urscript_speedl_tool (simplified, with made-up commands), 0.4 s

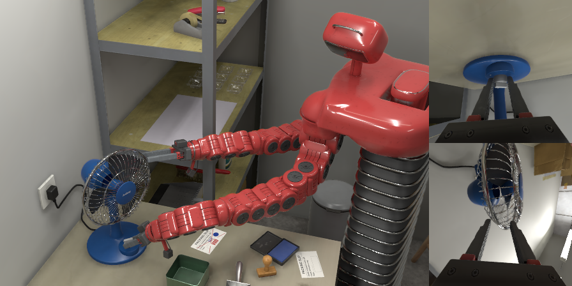R -211 951 1433, -90 -10 -42, 43 -27 -86, 44. L -274 1222 1324, -63 67 40, -55 -1 -83, 30. Camera 1276, 0 53 85, 100 -1 0

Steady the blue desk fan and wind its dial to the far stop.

right: speedl(in_tool([0.001, 0.002, 0.001, 0.00, 0.00, 0.00]), a=5)
right: rq_move(117)
left: speedl(in_tool([-0.001, 0.002, -0.005, 0.05, -0.01, 0.04]), a=5)
left: rq_move(255)
